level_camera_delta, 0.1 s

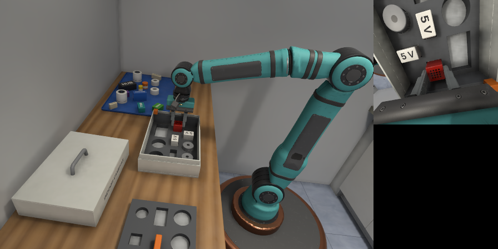R 30 563 845, 0 100 0, -100 0 4, 37. Base. Camera 1442, 7 55 83, 99 -12 0

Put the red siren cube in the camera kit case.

R500513500500500500494 B500500500
